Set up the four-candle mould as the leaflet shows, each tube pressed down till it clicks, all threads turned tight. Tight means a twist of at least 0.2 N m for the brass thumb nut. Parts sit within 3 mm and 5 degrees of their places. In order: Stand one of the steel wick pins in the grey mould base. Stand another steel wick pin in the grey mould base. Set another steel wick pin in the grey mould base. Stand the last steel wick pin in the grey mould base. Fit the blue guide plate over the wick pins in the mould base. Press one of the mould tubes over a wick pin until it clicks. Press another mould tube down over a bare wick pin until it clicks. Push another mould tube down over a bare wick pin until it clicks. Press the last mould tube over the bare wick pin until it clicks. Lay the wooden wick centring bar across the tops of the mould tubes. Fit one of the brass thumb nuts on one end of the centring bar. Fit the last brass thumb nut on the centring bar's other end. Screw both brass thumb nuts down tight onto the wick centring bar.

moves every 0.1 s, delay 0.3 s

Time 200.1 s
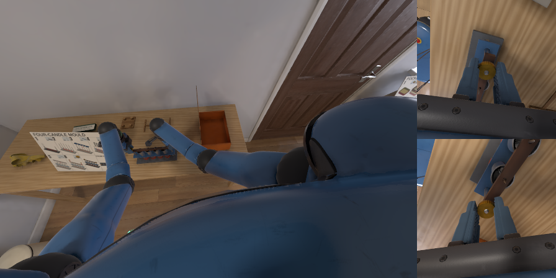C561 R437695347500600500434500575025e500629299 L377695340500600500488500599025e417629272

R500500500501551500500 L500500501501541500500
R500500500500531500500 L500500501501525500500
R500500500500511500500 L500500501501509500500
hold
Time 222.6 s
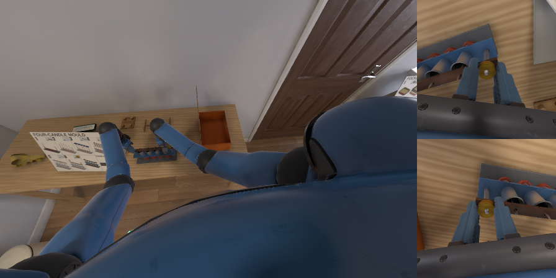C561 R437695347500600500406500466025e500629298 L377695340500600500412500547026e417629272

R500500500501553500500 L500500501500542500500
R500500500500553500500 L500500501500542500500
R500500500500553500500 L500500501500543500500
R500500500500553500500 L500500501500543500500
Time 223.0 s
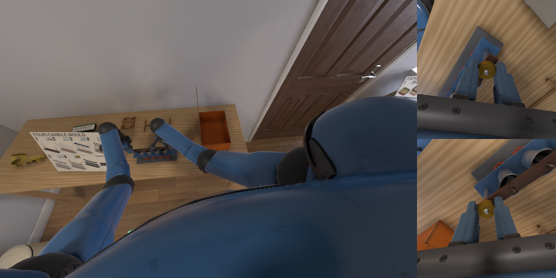C561 R437695347500600500411500545025e500629298 L377695340500600500459500591026e417629272

R500500500500553500500 L500500501500543500500
R500500500500553500500 L500500501500543500500
R500500500501550500500 L500500501500540499500
R500500500501531500500 L500500501500525499500
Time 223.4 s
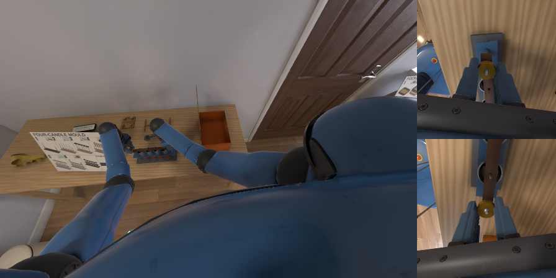C561 R437695347500600500471500596025e500629299 L377695340500600500522500597026e417629272

R500500500500510500500
hold
hold
R500500500500500500512 L500500501501500500512
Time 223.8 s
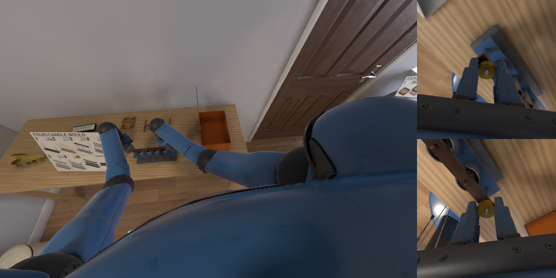C561 R437695347500600500537500593025e500629299 L377695340500600499569500572026e417629272

hold
hold
hold
hold
L500500500500499500500
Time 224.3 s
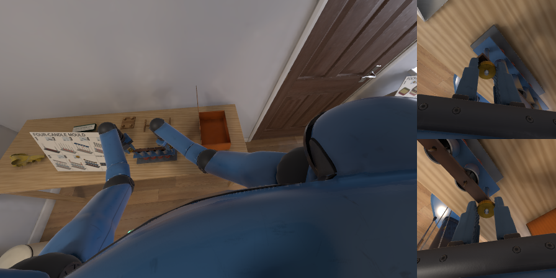C561 R437695347500600500538500593025e500629299 L377695340500600500570500571026e417629272

R500499500500488500500 L500500500500489500500
R500499500500467500500 L500500500500473500500
R500499500500452500500 L500500499500461500500
R500500500500447500500 L500500499500457500500
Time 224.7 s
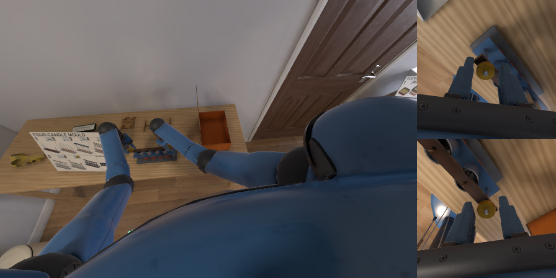C561 R437695347500600500538500593037e500629298 L377695340500600500570500571038e417629271

R500500499500447500500 L500500500500457500500
R501500499500447500500 L500499500500458500500
R501499500499447500500 L500499500500458500500
R500499500499447500500 L501500500500457500500
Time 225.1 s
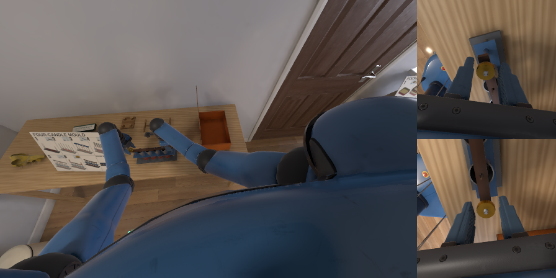C561 R437695347500600500475500597037e500629298 L377695340500600500525500597038e417629272

R500499500500447500500 L501500500499457500500
R500500500500447500500 L500500500499457500500
R500500500500447500500 L500499500500458500500
R500500500500447500500 L500499499500458500500
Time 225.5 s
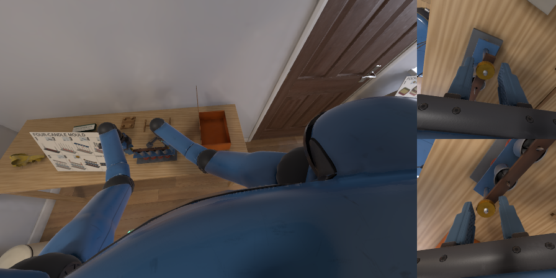C561 R437695347500600500413500548037e500629298 L377695340500600500461500592038e417629271

R500500500499447500500 L500500499500457500500
R500499500499447500500 L500500500500457500500
R500499500500447500500 L500500500500458500500
R501500499500447500500 L500499500500457500500
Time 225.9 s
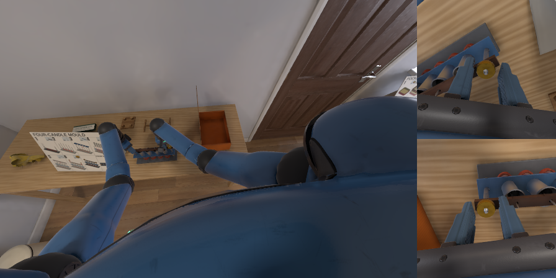C561 R437695347500600500405500470037e500629298 L377695340500600500413500550038e417629271

R501500499500447500500 L500499500500457500500
R500499500500447500500 L501500500500457500500
R500499500500447500500 L501500500500458500500
R500499500500447500500 L500500499500458500500
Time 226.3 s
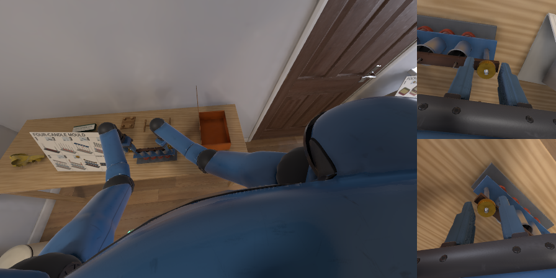C561 R437695347500600500456500410037e500629298 L377695340500600500401500486038e417629271

R500500500500447500500 L500499500500457500500
R500500500500447500500 L500499500500457500500
R500500500500447500500 L500499500500458500500
R500499499500447500500 L500500499500458500500
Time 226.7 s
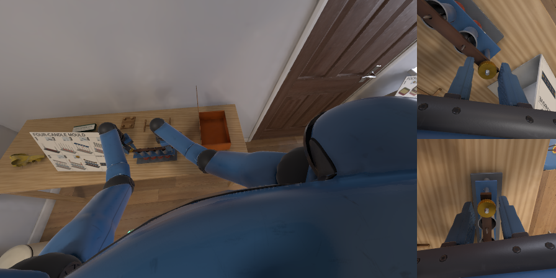C561 R437695347500600500536500407037e500629298 L377695340500600500430500429038e417629271

R500499499500447500500 L500500500500457500500
R500500500500447500500 L500500500500457500500
R500500500500459500500 L500499500500467500500
R500499500500481500500 L500499500500485500500
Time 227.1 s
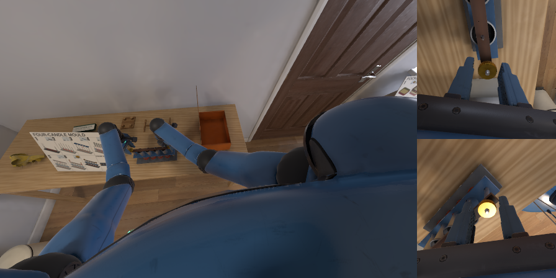C561 R437695347500600500592500462037e500629298 L377695340500600500488500401038e417629271

L500500500500496500500
hold
R501500500500500500462 L501499500500501500462
hold
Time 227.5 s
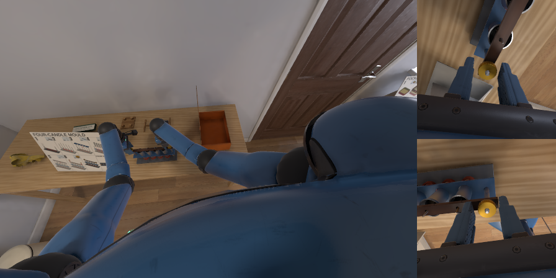C561 R437695347500600500598500518037e500629298 L377695340500600500534500406038e417629271

L500500499
hold
hold
hold
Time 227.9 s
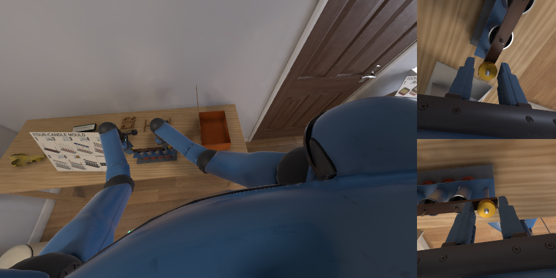C561 R437695347500600500598500518029e500629298 L377695340500600500534500406030e417629272

R500499500500512500500 L499500501500508500500
R500500500500533500500 L499500501500523500500
R500500500500547500500 L499500501501534500500
R500500500500552500500 L499500501501537500500
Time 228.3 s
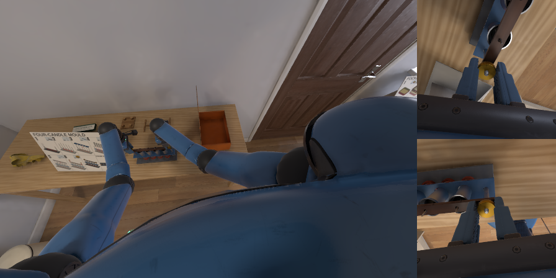C561 R437695347500600500599500516026e500629298 L377695340500600500532500405026e417629272

R500500500500552500500 L499500501500538500500
R500500500500552500500 L499500501500538500500
R500500500500552500500 L499500501501538500500
R500500500500552500500 L499500501501538500500
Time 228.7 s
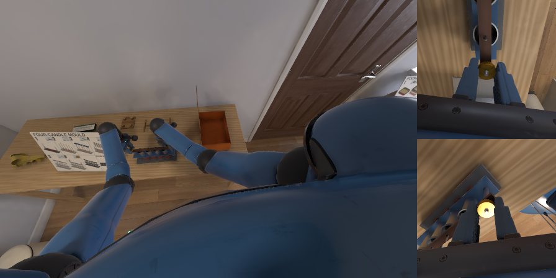C561 R437695347500600500585500448026e500629298 L377695340500600500483500401026e417629272

R500500500500552500500 L499500501500537500500
R500500500501552500500 L499500501500537500500
R500500500501552500500 L499500501501538500500
R499500500500552500500 L500500502501538500500
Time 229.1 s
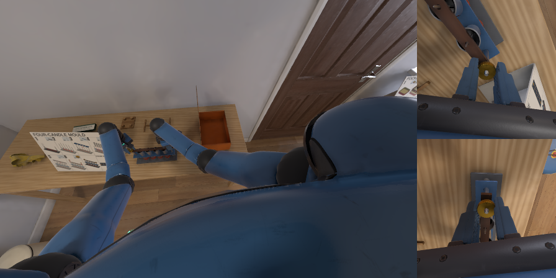C561 R437695347500600500523500403026e500629299 L377695340500600500433500426026e417629272

R499500500500552500500 L500500502501538500500
R499500500500552500500 L500500502501538500500
R499500500500552500500 L500500502501538500500
R500500500501552500500 L500500502500538500500
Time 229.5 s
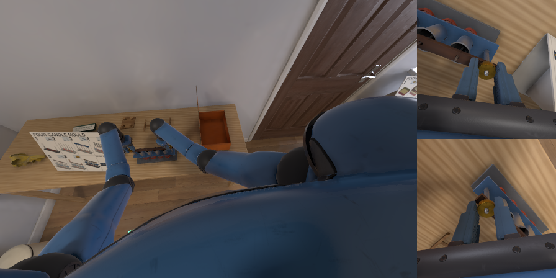C561 R437695347500600500446500416026e500629299 L377695340500600500403500474026e417629272

R500500500501552500500 L500500502500538500500
R500500500500552500500 L500500501501537499500
R500500500500540500500 L500500501501529499500
R500500500500519500500 L500499501500514500500
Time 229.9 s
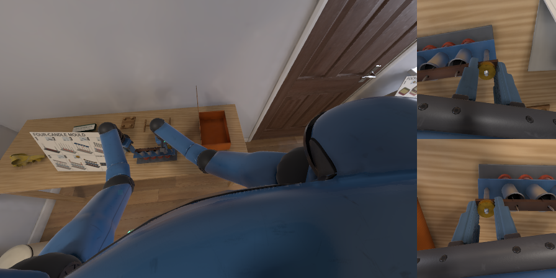C561 R437695347500600500402500479026e500629299 L377695340500600499405500530026e417629272

L500499501500504500500
hold
hold
L500499502500509500500
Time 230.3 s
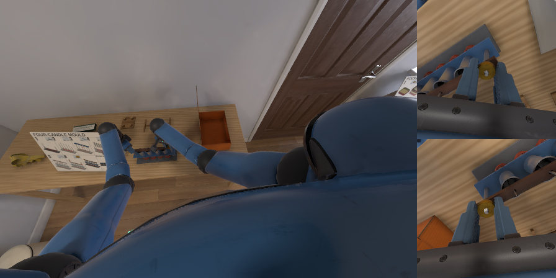C561 R437695347500600500403500526025e500629298 L377695340500600500420500559026e417629272

L500499501500517500500
L500499501501520500500
L500499501501519500500
L500500501500514500500
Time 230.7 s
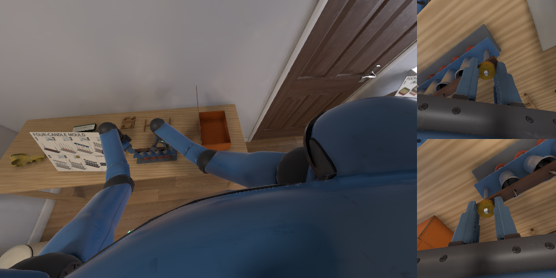C561 R437695347500600500403500526025e500629298 L377695340500600499425501567026e417629272

L499500500500509500500
L499500500500508500500
L500500500500498500500
hold
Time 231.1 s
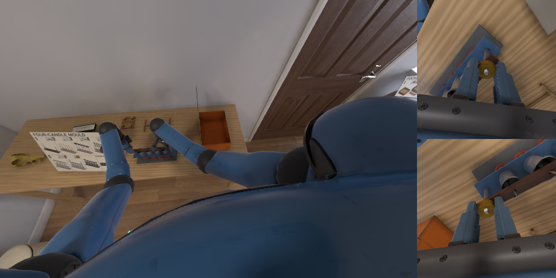C561 R437695347500600500403500526025e500629298 L377695340500600500443500582026e417629272

hold
hold
hold
R500500500500508500500
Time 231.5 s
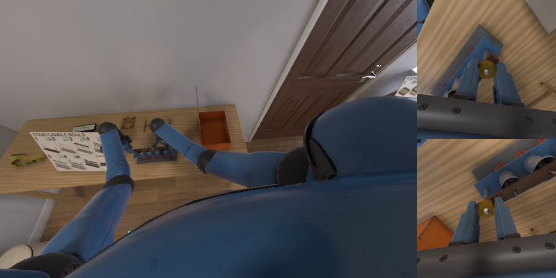C561 R437695347500600500403500526025e500629298 L377695340501600500443500582025e417629272

R500500500500517500500
R500500500500520500500
R500500500500520500500
R500500500500520500500
R500500500500520500500
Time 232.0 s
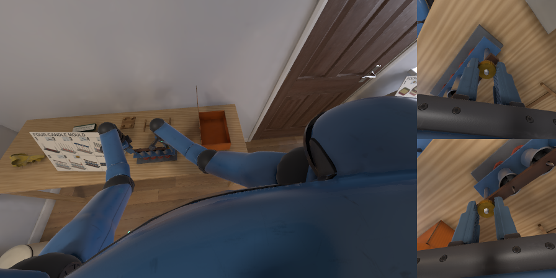C561 R437695347500600500407500537025e500629298 L377695340501600500443500582025e417629272

R500500500500520500500
R500500500500519500500
R500500500500493500500
hold
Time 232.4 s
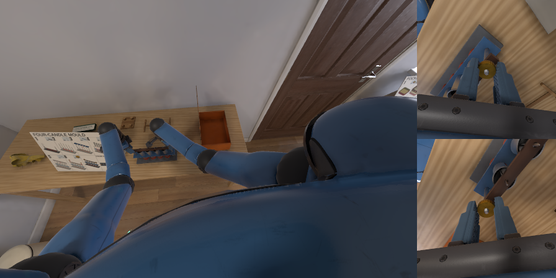C561 R437695347500600500424500566026e500629298 L377695340501600500443500582025e417629271

hold
hold
hold
R500500500500505500500 L500500500500506500500
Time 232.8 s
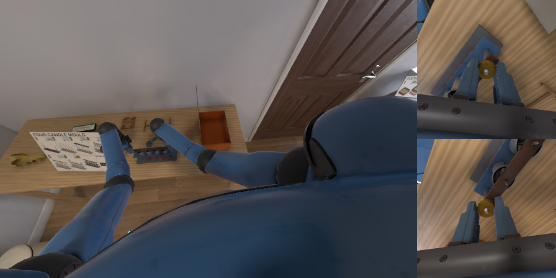C561 R437695347500600500423500564025e500629298 L377695340501600500443500582025e417629272

R500500500500512500500 L500500500500512500500
R500500500500515500500 L500500500500515500500
R500500500500515500500 L500500500500515500500
R500500500500515500500 L500500500500515500500
R500500500500515500500 L500500500500515500500
